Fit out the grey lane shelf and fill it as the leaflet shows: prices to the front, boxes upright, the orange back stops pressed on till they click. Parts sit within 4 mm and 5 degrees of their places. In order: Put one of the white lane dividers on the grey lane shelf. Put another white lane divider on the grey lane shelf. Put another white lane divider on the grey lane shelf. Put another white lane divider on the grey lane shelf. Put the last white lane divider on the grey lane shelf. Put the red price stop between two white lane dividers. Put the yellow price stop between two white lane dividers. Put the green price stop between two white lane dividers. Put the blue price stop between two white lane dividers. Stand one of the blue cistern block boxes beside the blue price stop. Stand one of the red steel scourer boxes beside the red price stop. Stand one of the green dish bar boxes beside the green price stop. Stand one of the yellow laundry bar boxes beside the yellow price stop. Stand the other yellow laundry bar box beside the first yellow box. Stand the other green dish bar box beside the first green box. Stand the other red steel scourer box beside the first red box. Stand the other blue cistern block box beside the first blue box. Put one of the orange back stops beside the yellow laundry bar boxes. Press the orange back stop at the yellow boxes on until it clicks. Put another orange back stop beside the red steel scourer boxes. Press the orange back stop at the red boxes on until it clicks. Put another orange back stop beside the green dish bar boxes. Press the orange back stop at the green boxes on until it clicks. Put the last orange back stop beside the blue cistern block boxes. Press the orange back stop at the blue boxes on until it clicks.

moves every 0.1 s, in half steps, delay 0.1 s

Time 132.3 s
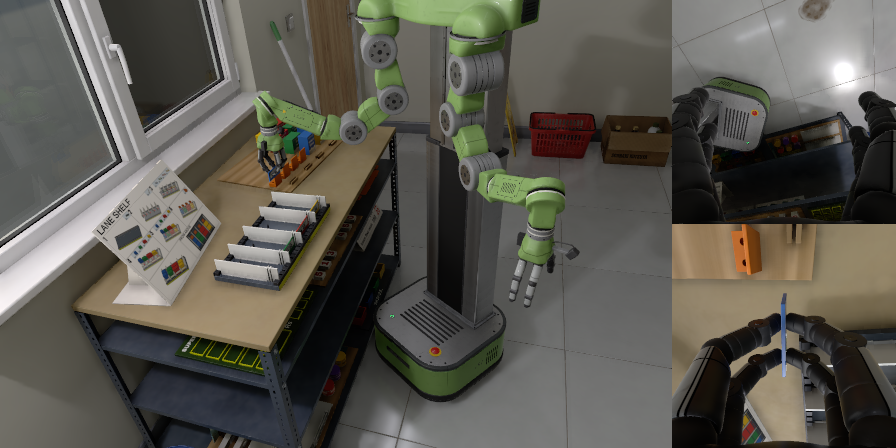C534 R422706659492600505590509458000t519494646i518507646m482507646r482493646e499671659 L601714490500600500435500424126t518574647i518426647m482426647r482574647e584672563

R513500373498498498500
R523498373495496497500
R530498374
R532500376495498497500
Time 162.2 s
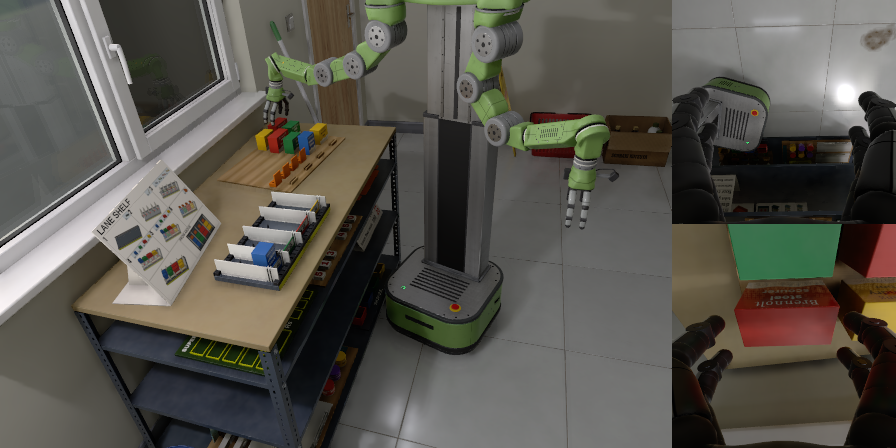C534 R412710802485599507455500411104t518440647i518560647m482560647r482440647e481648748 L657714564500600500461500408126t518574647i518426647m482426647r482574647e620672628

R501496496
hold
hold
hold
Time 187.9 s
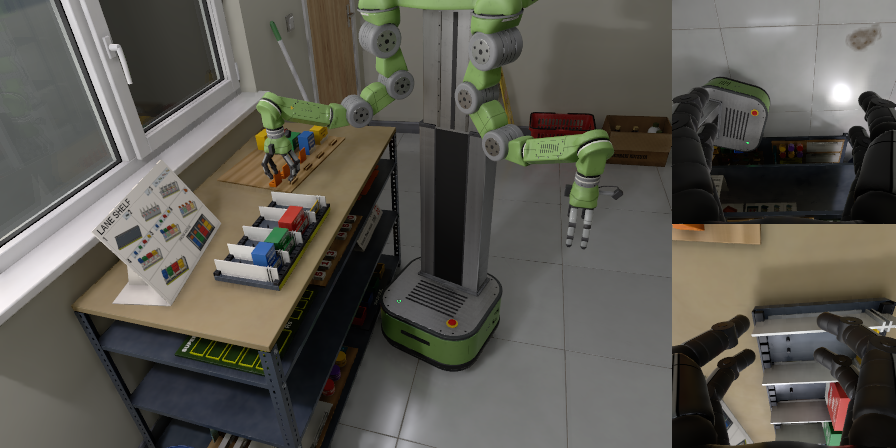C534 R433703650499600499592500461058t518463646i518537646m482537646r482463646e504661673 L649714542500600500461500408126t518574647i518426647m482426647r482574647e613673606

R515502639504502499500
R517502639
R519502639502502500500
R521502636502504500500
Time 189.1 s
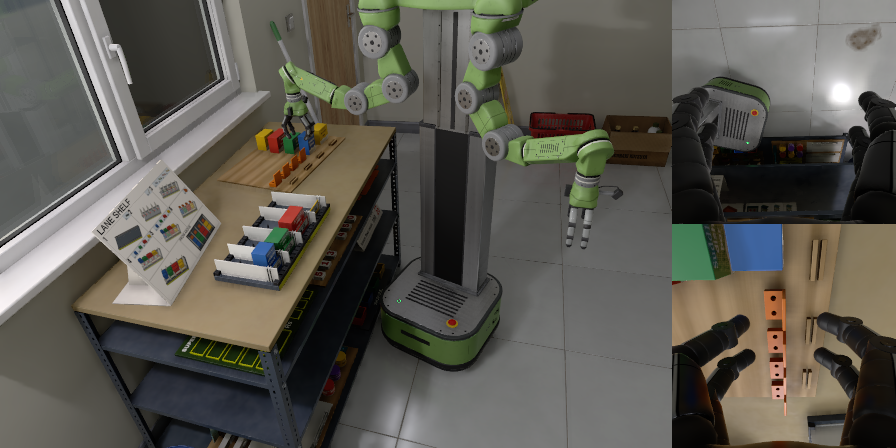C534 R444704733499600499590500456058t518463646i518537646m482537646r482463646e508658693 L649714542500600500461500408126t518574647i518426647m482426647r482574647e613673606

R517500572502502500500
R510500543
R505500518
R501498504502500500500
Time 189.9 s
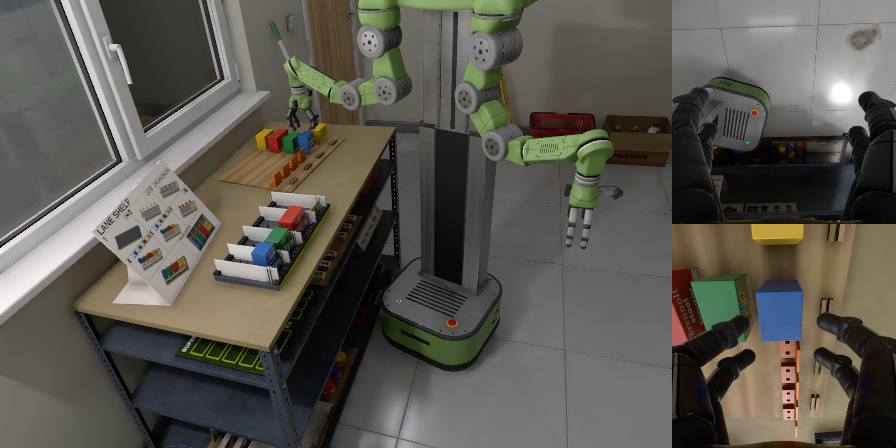C534 R448704749500600500589500455058t518463646i518537646m482537646r482463646e505656700 L649714542500600500461500408126t518574647i518426647m482426647r482574647e613673606

R502502500
hold
R500500498
hold
hold
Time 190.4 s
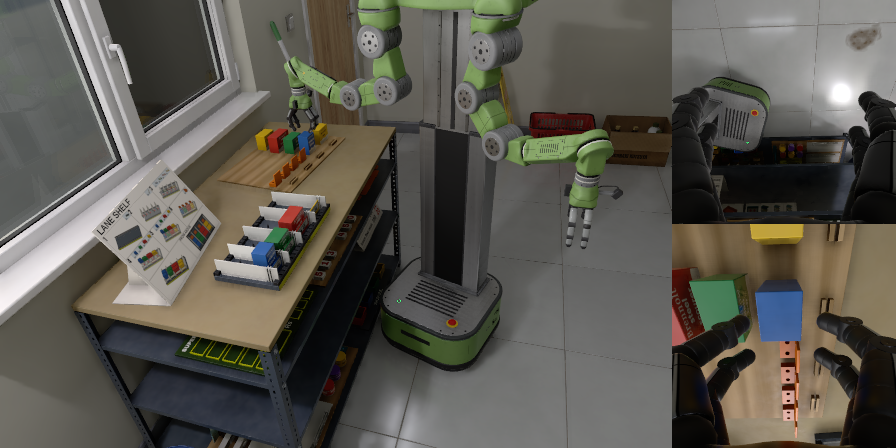C534 R448704749500600500589500455058t518463646i518537646m482537646r482463646e505656700 L649714542500600500461500408126t518574647i518426647m482426647r482574647e613673606

hold
B492498500
B478495501
B462491501
B452489501
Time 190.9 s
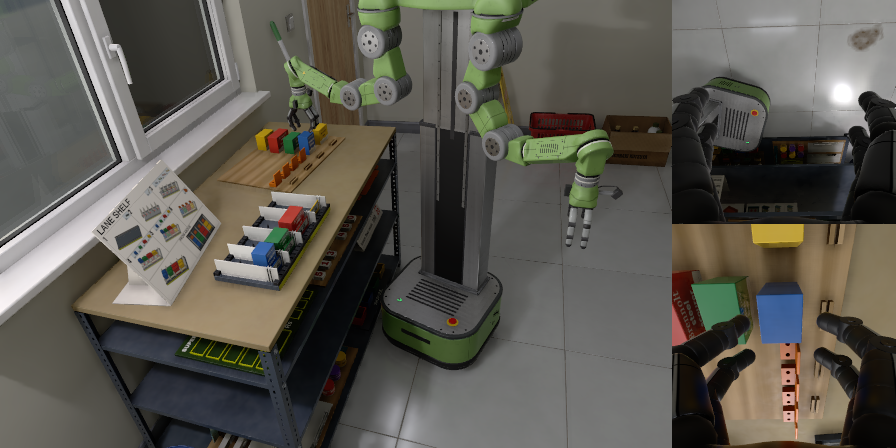C534 R448704751500600501589500455058t518463646i518537646m482537646r482463646e506656703 L650715544500600501461501408126t518574647i518426647m482426647r482574647e614673609

B448488501
B450488501
R497500496 B460490501
B475494500
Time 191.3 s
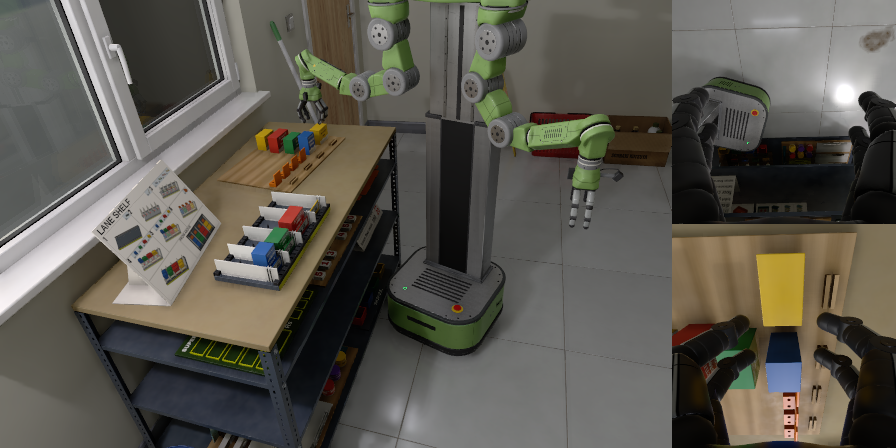C534 R458704772499600500590500455058t518463646i518537646m482537646r482463646e515656722 L661713566500600499461499408126t518574647i518426647m482426647r482574647e623673629

hold
hold
hold
hold
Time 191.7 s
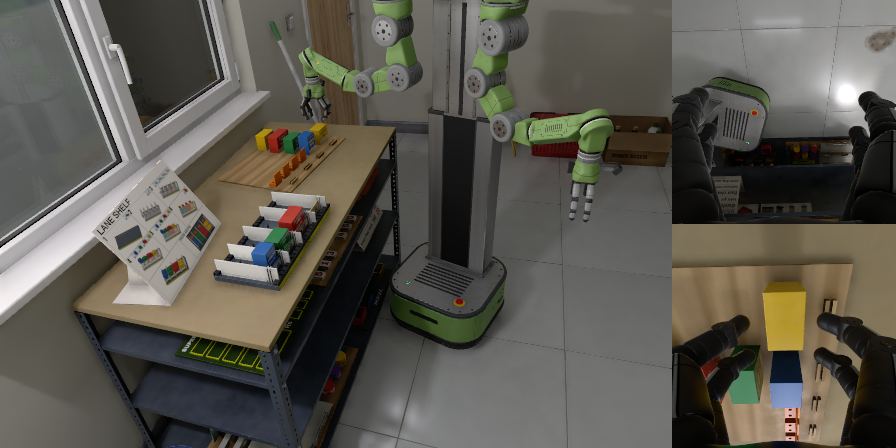C534 R460704777500600500590500456058t518463646i518537646m482537646r482463646e518656728 L663714571500600500461500408126t518574647i518426647m482426647r482574647e626673634

hold
hold
hold
hold
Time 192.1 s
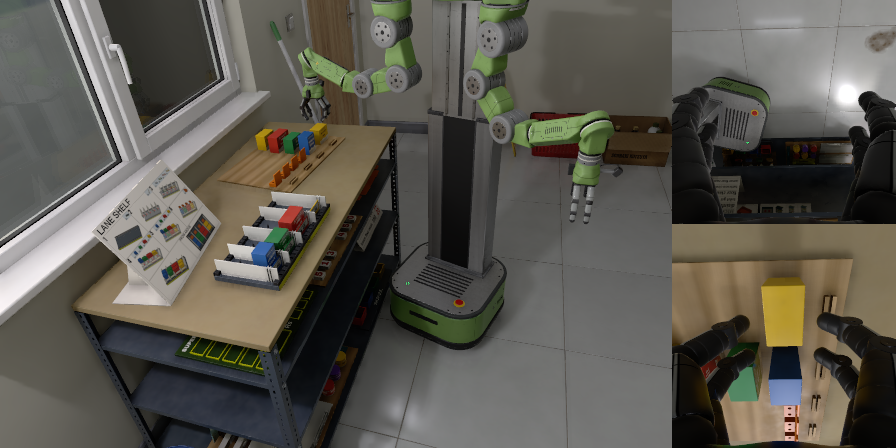C534 R460704777500600500590500456058t518463646i518537646m482537646r482463646e518656728 L663714571500600500461500408126t518574647i518426647m482426647r482574647e626673634

hold
R499512496
R500526498
R500534500
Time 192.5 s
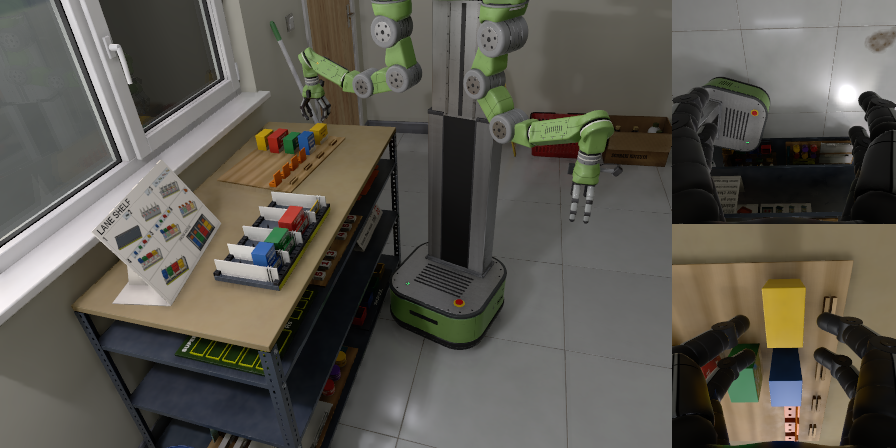C534 R460705777500600500590500455058t518463646i518537646m482537646r482463646e518657728 L663714571500600500461500408126t518574647i518426647m482426647r482574647e626673634

R500532500
R502520500
hold
R502500498
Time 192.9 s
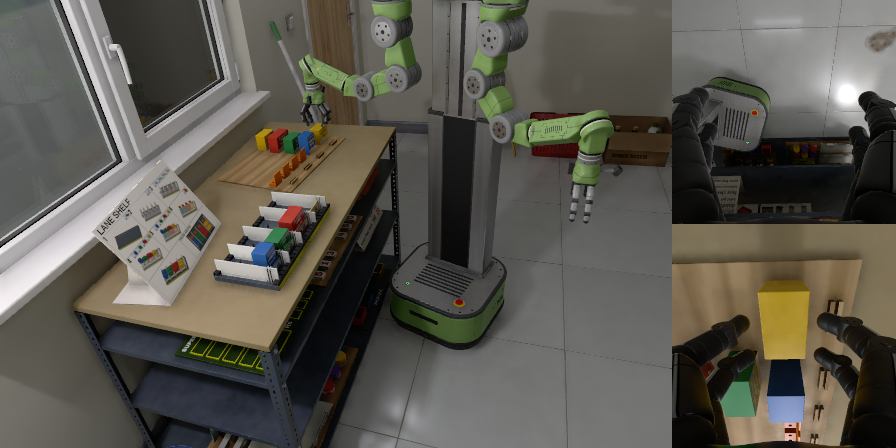C534 R460711777500600500590500456058t518463646i518537646m482537646r482463646e518660727 L663714571500600500461500408126t518574647i518426647m482426647r482574647e626673634

hold
R500502500
R500512502500502500500
R502524502498502498500
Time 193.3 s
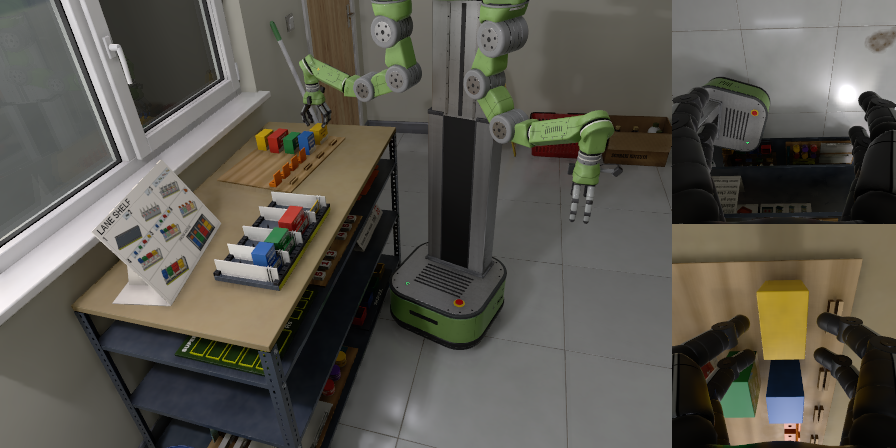C534 R460711776500600500590500456058t518463646i518537646m482537646r482463646e518660727 L663714571500600500461500408126t518574647i518426647m482426647r482574647e626673634

R502528502
R502528502t500503500i500497500m500497500r500503500
R500518500t500508500i500492500m500492500r500508500
R500508500t500512500i500488500m500488500r500512500
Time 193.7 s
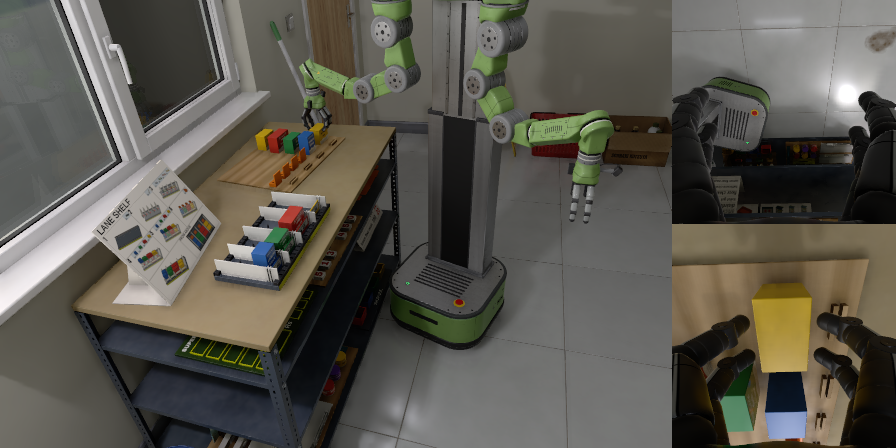C534 R460717777501600499589499455058t518463646i518537646m482537646r482463646e518662727 L663714571500600500461500408126t518574647i518426647m482426647r482574647e626673634

Rt500503500i500496500m500496500r500504500
Rt500507499i500488498m500488498r500511498
Rt500513496i500480494m500480494r500520494
Rt500516495i500477493m500476493r500524493
Rm500478493
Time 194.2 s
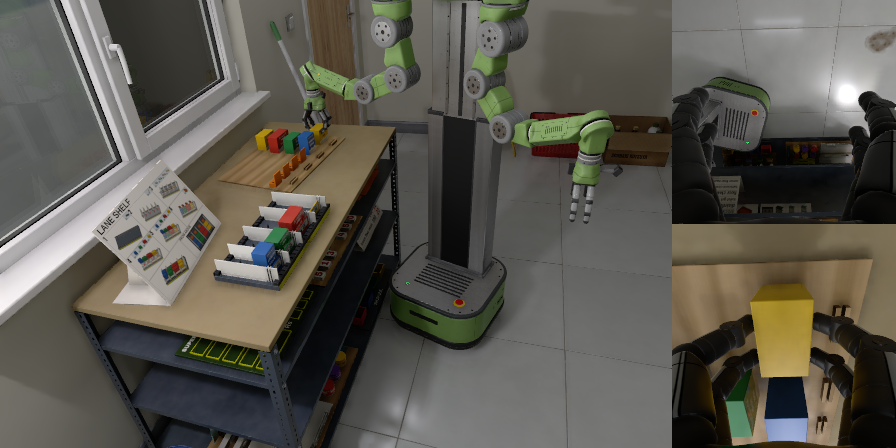C534 R460718777501600499589499455043t518470646i518529646m482529646r482470646e518662727 L663714571500600500461500408126t518574647i518426647m482426647r482574647e626673634

hold
R502498502m500478493r500522493
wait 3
R502478500
R502454500
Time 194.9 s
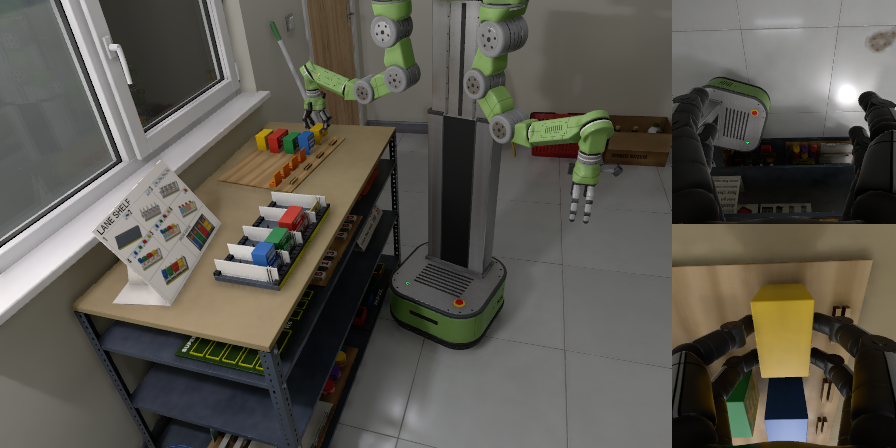C534 R461718777501600499589499455042t518471646i518529646m482529646r482471646e518662727 L663714571500600500461500408126t518574647i518426647m482426647r482574647e626673634

R499422496
R500400486
R500394460
R499408429500498500500
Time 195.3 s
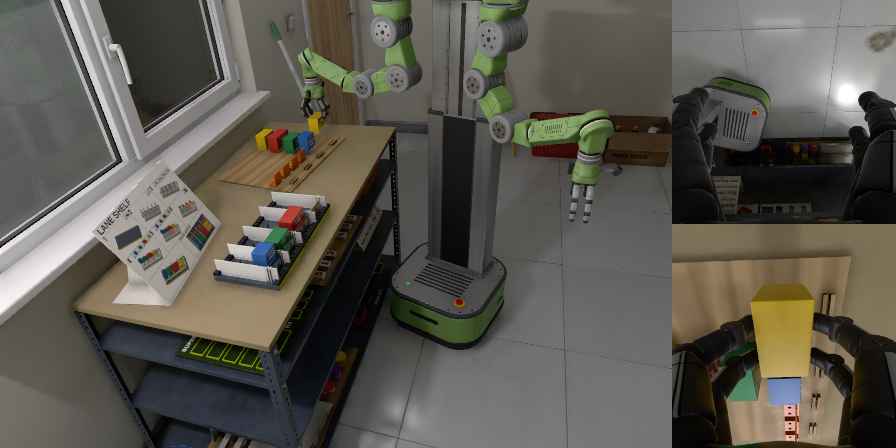C534 R460701775500600500589500455042t518471646i518529646m482529646r482471646e518657727 L663714571500600500461500408126t518574647i518426647m482426647r482574647e626673634

R491444398e518484459
R482478379
R470496371498496498500
R462500370
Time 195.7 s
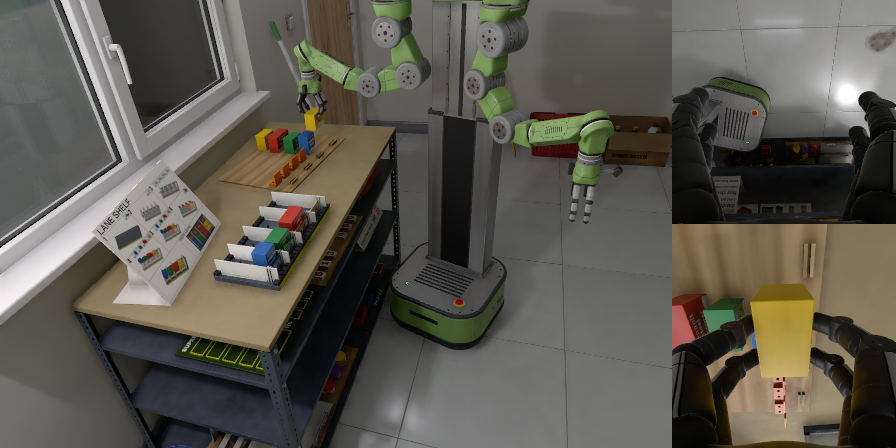C534 R458692754500600501590501455042t518471646i518529646m482529646r482471646e522653719 L663714571500600500461500408126t518574647i518426647m482426647r482574647e626673634

R461500372498496498500
R465500372
R472498371498496500500
R480498367
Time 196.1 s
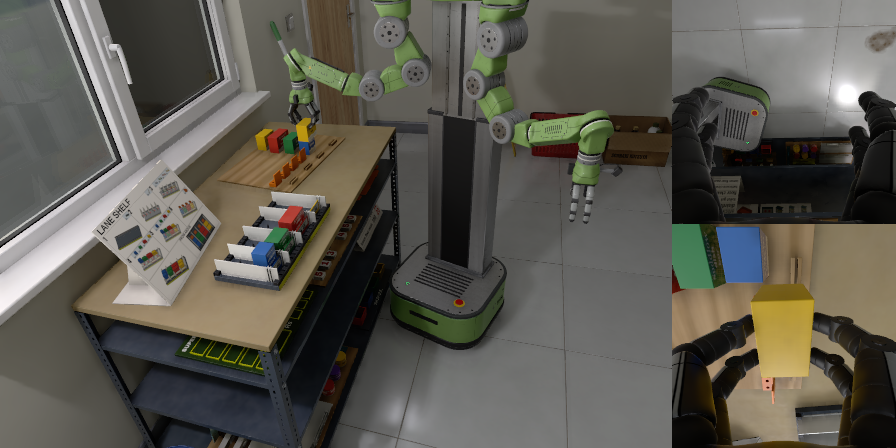C534 R451692727501600501591500458042t518471646i518529646m482529646r482471646e522654713 L663714571500600500461500408126t518574647i518426647m482426647r482574647e626673634

R490498366
R500498366498498500500
R506498368498496500500
R510498367e496500470
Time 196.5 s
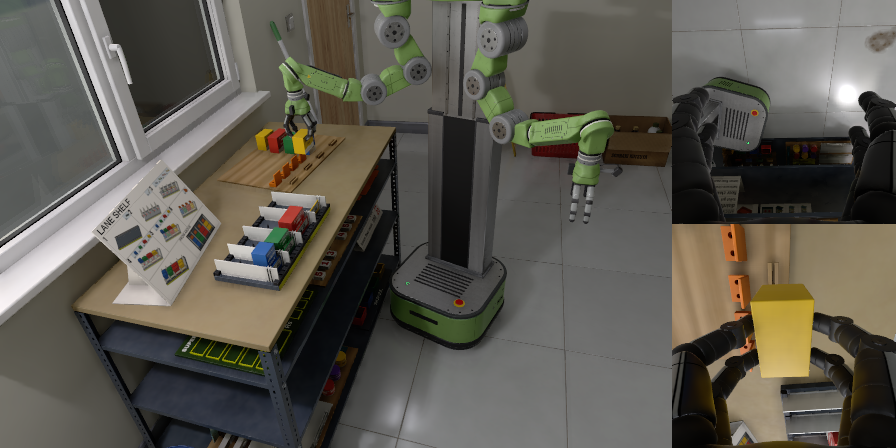C534 R449692700500600501591500459042t518471646i518529646m482529646r482471646e521656707 L663714571500600500461500408126t518574647i518426647m482426647r482574647e626673634

R510498367498496500500e491494467
R508496365e482492464
R506498368498496500500e476490459
R504498366e473486454
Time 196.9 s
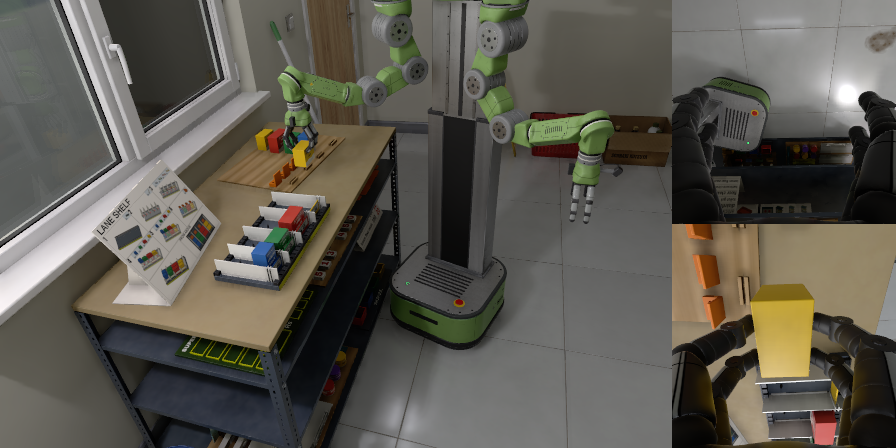C534 R451692672500600501592500461042t518471646i518529646m482529646r482471646e518655700 L663714571500600500461500408126t518574647i518426647m482426647r482574647e626673634

R500498366e468480446
R500498366496498501500e465482441
R500498366496496501500e464486433
R499502371
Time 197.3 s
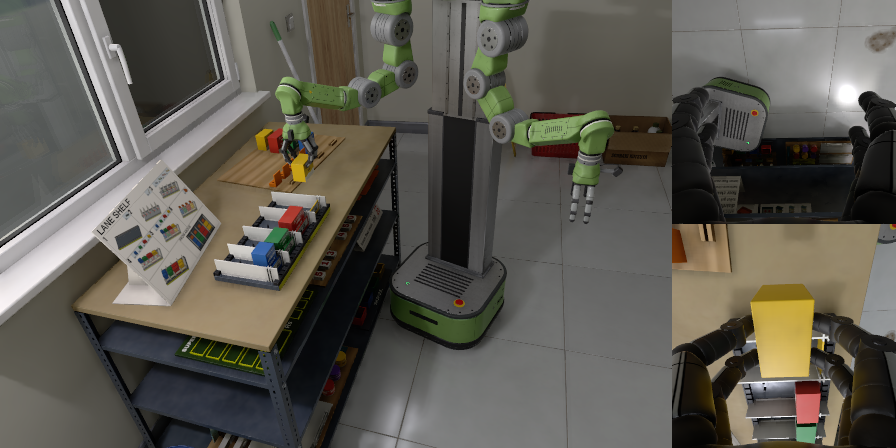C534 R451692645501600501593500463042t518471646i518529646m482529646r482471646e512651689 L663714570500600500461500408126t518574647i518426647m482426647r482574647e626673634

R499512383498496502500
R499526401
R502534435
R501532469
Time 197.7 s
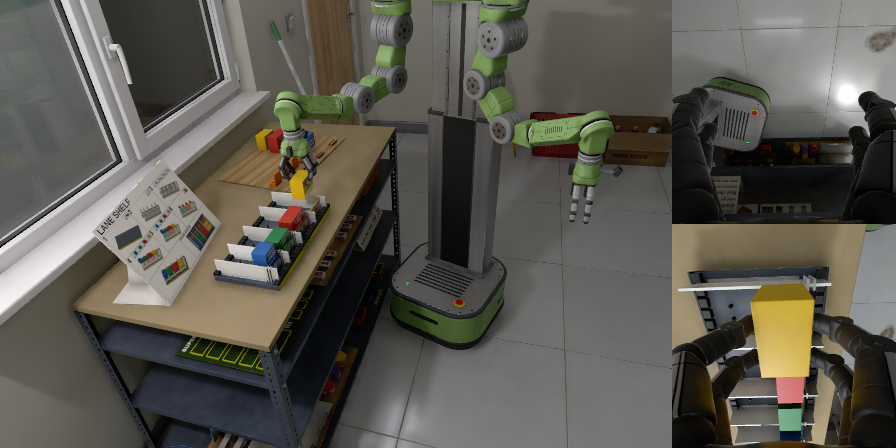C534 R451697622500600502594500465042t518471646i518529646m482529646r482471646e505650674 L663714570500600500461500408126t518574647i518426647m482426647r482574647e626673634

R501520492
hold
hold
hold
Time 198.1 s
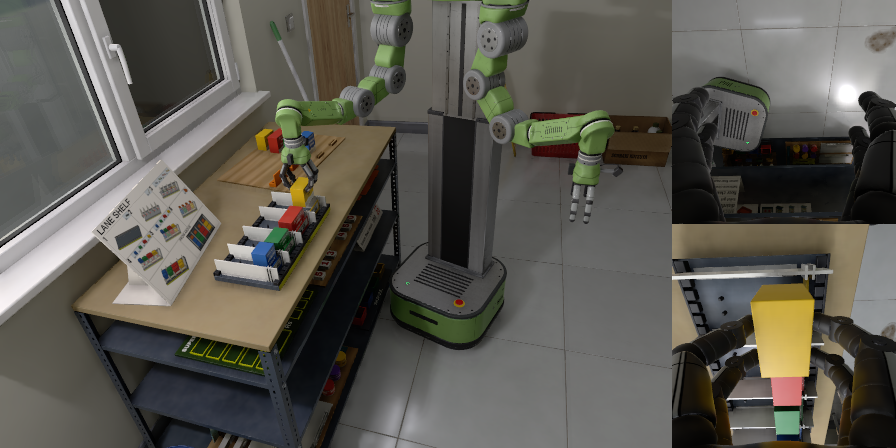C534 R450700620500600501594500465042t518471646i518529646m482529646r482471646e504653672 L663714571500600500461500408126t518574647i518426647m482426647r482574647e626673634

R500506502496500499500
R500514502
R501532504496500499500
R501546504
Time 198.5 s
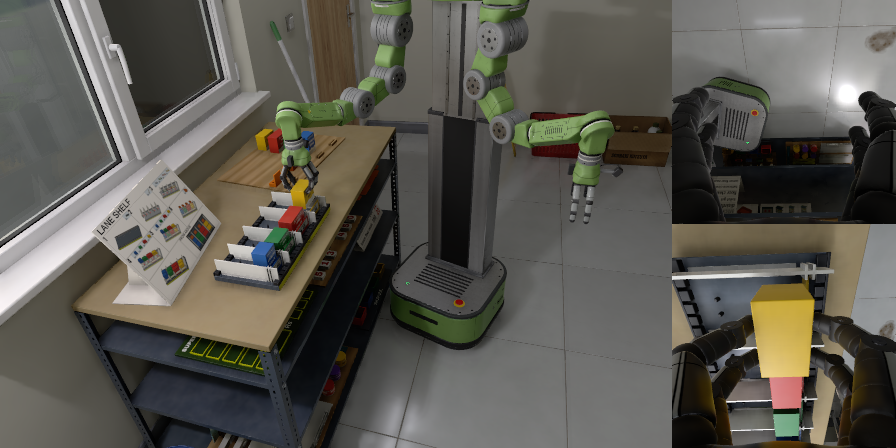C534 R450703619501600499594499465042t518471646i518529646m482529646r482471646e504654673 L663714570500600500461500408126t518574647i518426647m482426647r482574647e626673634

R503552504
R500544502
R500530502
R500518502
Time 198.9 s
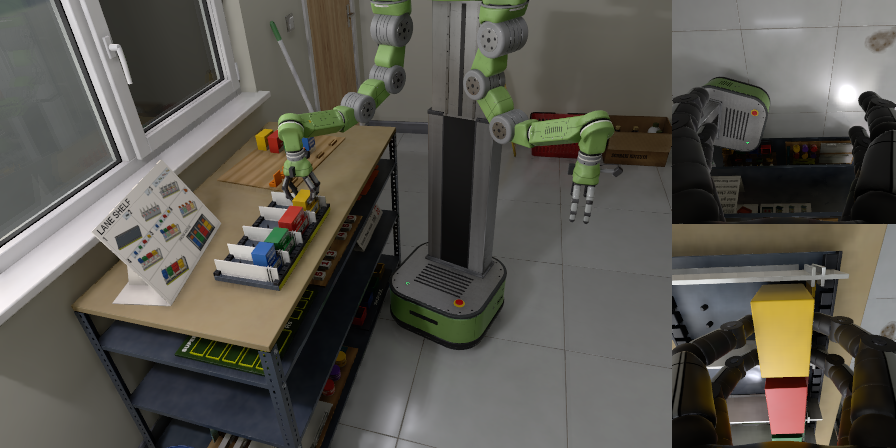C534 R450713620501600498594498465042t518471646i518529646m482529646r482471646e505659674 L663714571500600500461500408126t518574647i518426647m482426647r482574647e626673634

R502506502
hold
hold
hold
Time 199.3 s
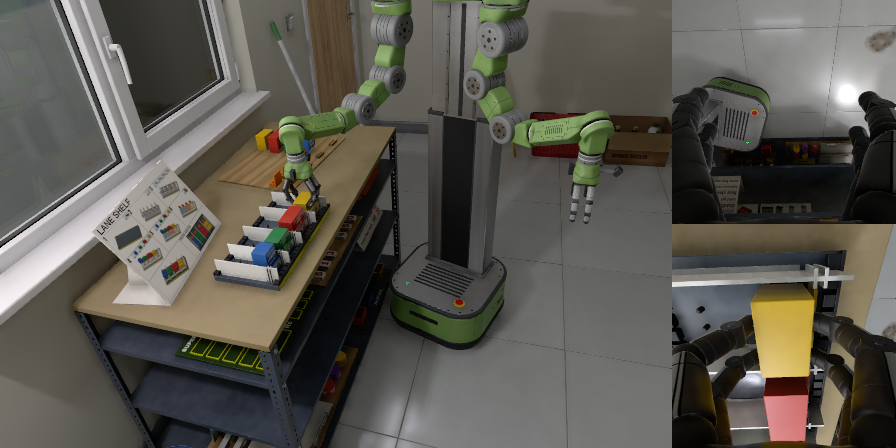C534 R451715620501600498594499465042t518471646i518529646m482529646r482471646e505660674 L663714571500600500461500408126t518574647i518426647m482426647r482574647e626673634

Rt500507498i500488497m500488497r500511497
Rt500499500i500499500m500499500r500501500
R500498502500500500500i500501500m500501500r500499500
Rt500499500i500502500m500502500r500499500
Rt500499500i500502500m500502500r500498500
Rt500498500i500502500m500502500r500498500
Rt500497500i500503500m500503500r500497500
Ri500503500r500497500
R501490504
R501470506t500499500
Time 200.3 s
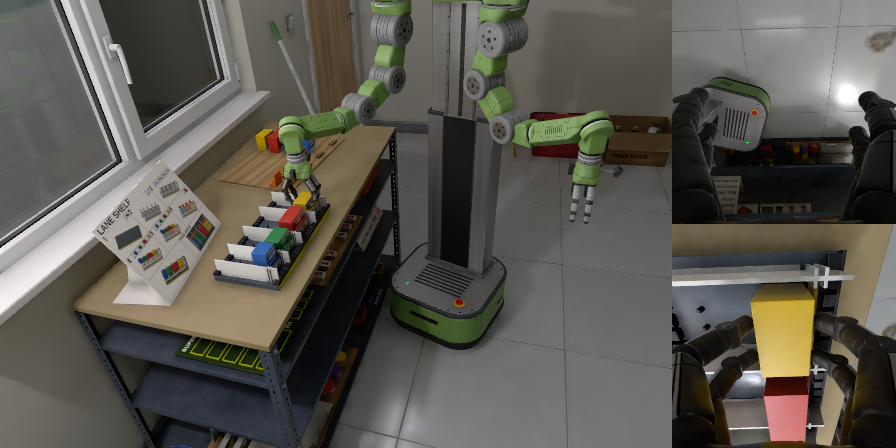C534 R450715619501600498594499465052t518466646i518534646m482534647r482466646e505660674 L663714570500600500461500408126t518574647i518426647m482426647r482574647e626673634

R495450521500506500500t500495500i500505500m500505500r500495500
R484440553500516500500t500489500i500510500m500511500r500489500
R473448589502526500500t500485500i500515500m500515500r500485500
R465468615502534500500t500487500i500514500m500514500r500486500
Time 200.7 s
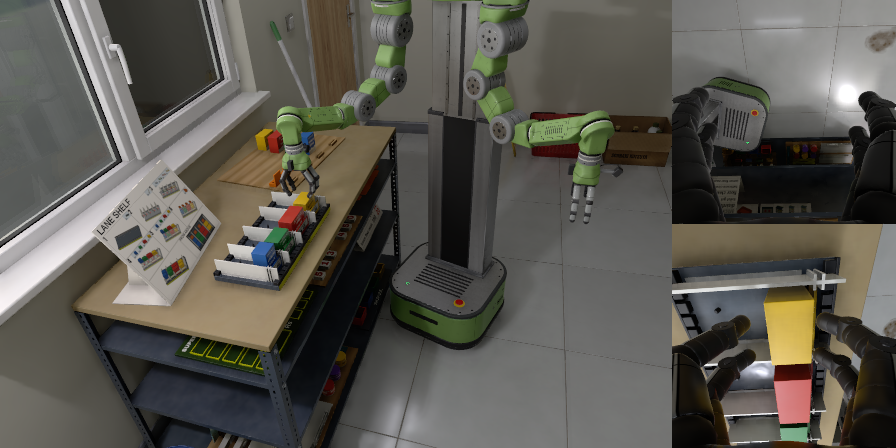C534 R449706624500600498592499461061t518461646i518538647m482538647r482462646e505658676 L663714570500600500461500408126t518574647i518426647m482426647r482574647e626673634

R460488627502538500500
R459498634502540502500
R459502634502542502500
R459504634504542501500
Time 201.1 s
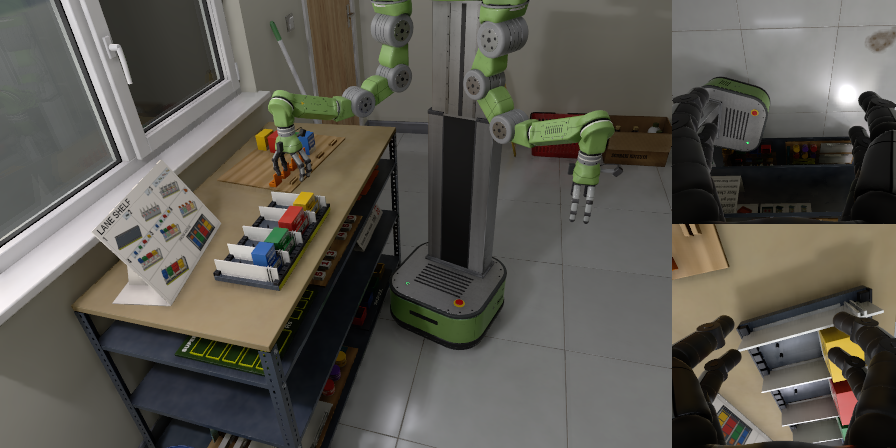C534 R441702649499600498579500438087t518448646i518552647m482552647r482448646e506659688 L663714571500600500461500408126t518574647i518426647m482426647r482574647e626673634

R459504634504540501500
R459502632502540502500
R461502631502540502500e486498543
R459502634502540502500e482494541
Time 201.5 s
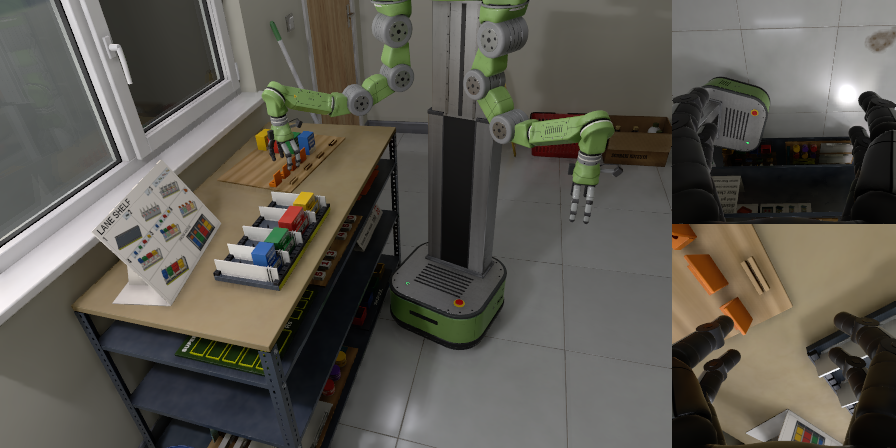C534 R432703676498600500558501418088t518448646i518552647m482552647r482448646e505660697 L663714571500600500461500408126t518574647i518426647m482426647r482574647e626673634

R461502633500540502500e478494542
R461502631501540504500
R459502632503540504500
R459502632503540504500
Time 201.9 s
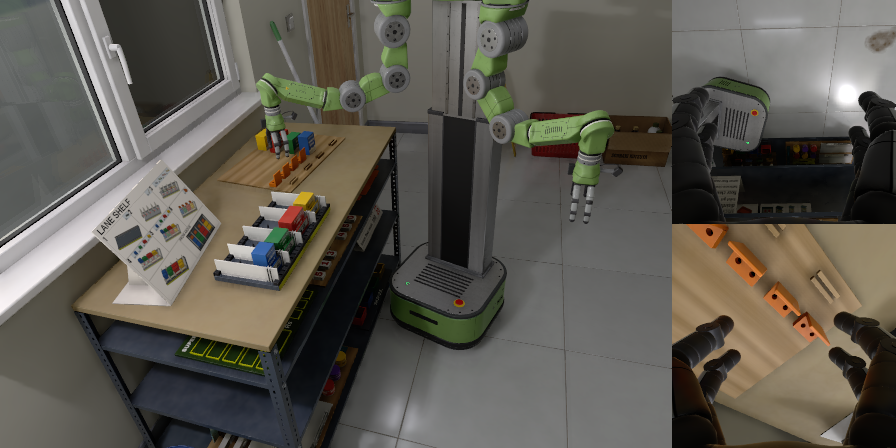C534 R423703703497600500532501405088t518448646i518552647m482552647r482448646e500659706 L663714571500600500461500408126t518574647i518426647m482426647r482574647e626673634

R461500631501542504500
R461500631501540504500
R461500631501540504500
R461500631501540504500
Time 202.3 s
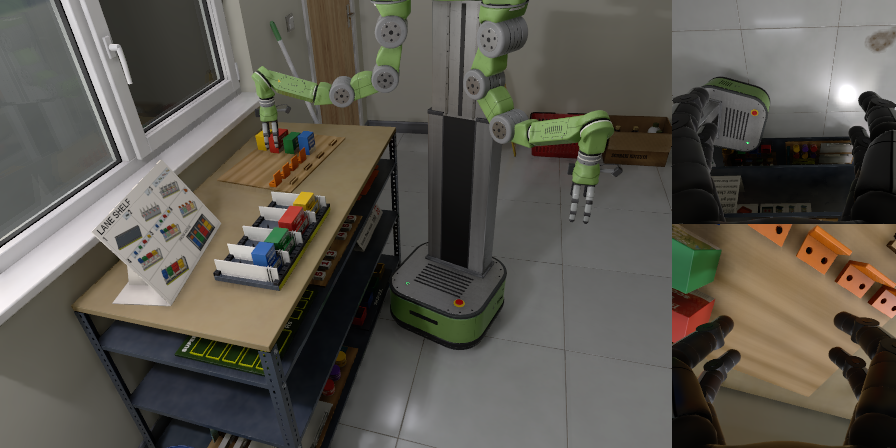C534 R415704730495600501503502400088t518448646i518552647m482552647r482448646e492657716 L663714571500600500461500408126t518574647i518426647m482426647r482574647e626673634

R461500631501540506500
R461500631501540506500
R462504625501540506500
R465512615501536506500
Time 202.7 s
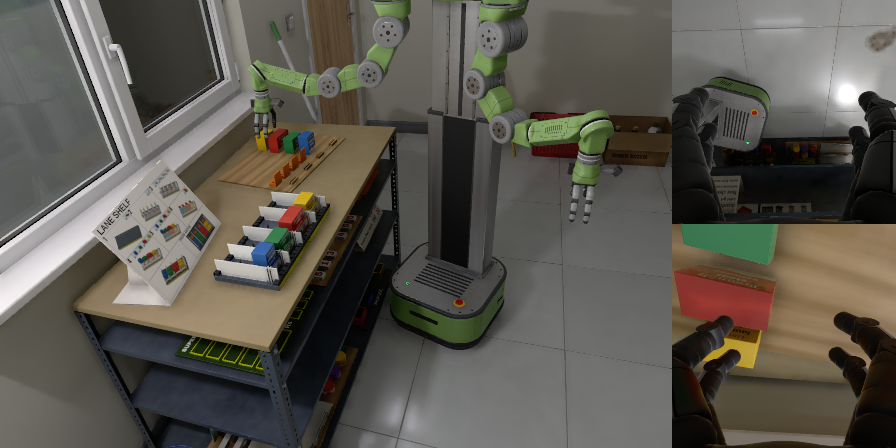C534 R406705757494600502475501403088t518448646i518552647m482552647r482448646e481651730 L663714571500600500461500408126t518574647i518426647m482426647r482574647e626673634

R473522589501528504500
R485530551501516504500
R495528519
hold
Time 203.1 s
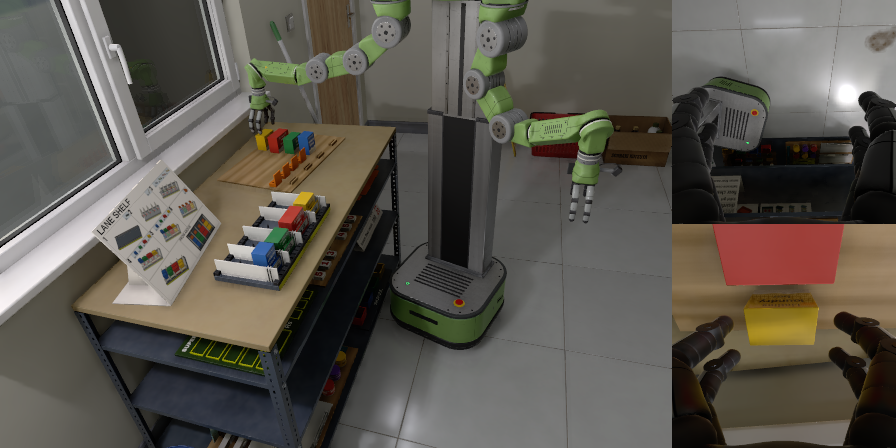C534 R400709776493600503456500410088t518448646i518552647m482552647r482448646e473640740 L663714571500600500461500408126t518574647i518426647m482426647r482574647e626673634

hold
R502500498
hold
hold
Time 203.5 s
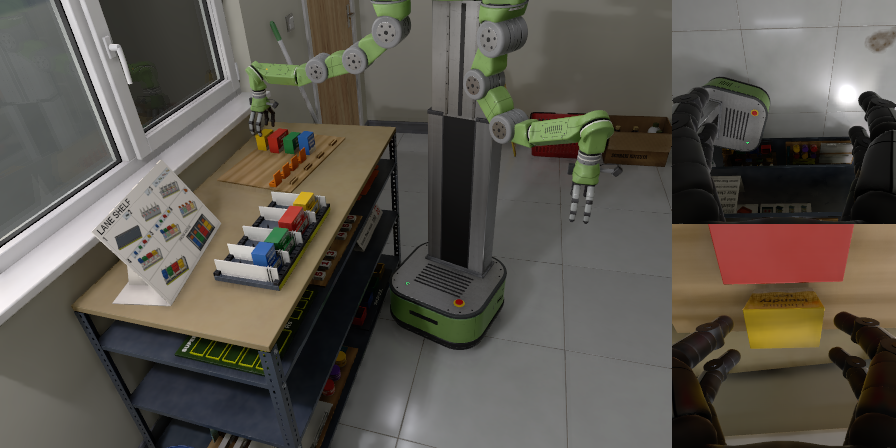C534 R400711776492600504455500410088t518448646i518552647m482552647r482448646e473641741 L663714571500600500461500408126t518574647i518426647m482426647r482574647e626673634

R502510500500502500500
R502522500
R502526498
R502522498t500506500i500497500m500497500r500503500
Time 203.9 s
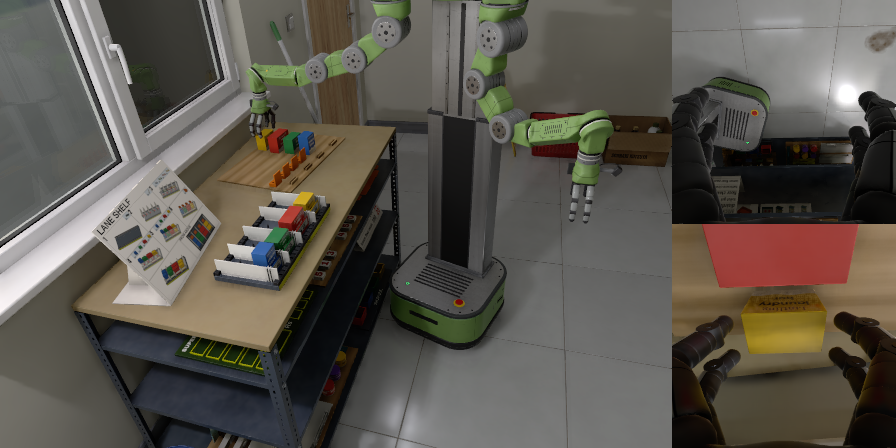C534 R400714776493600504455500411088t518448646i518552647m482552647r482448646e473641741 L663714571500600500461500408126t518574647i518426647m482426647r482574647e626673634

R504514497t500508500i500491500m500492500r500509500
R502504500i500488500m500488500r500512500
R502500502t500500501i500495500m500495500r500505500
Rt500496500i500499500m500499500r500501500
